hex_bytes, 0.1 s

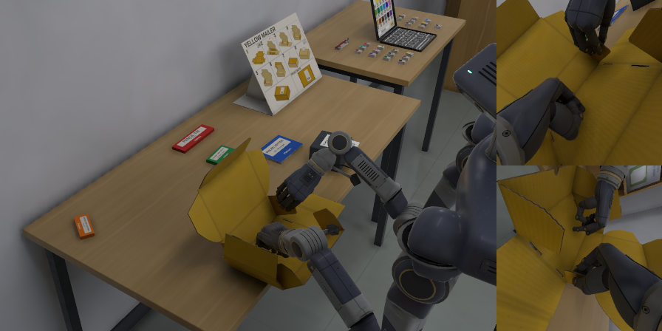R 121 985 1228, -42 87 26, -53 0 -85, 0, tips 13 37 124, 21 50 126, 4 51 126, -13 51 122, -28 49 110. L 76 1025 1086, -13 96 24, 47 27 -84, 0, tips 21 -44 80, 17 -49 124, 6 -44 75, -10 -40 66, -22 -39 59. Base. Camera 1040, 0 57 82, 100 -1 0

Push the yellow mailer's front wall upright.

85980481A7FE70B80BFFF80F80A7FC8008008008008008008097F07FA8008008007FF8057FC800800800FFF800800800800800800800800800800800800800800800800800800
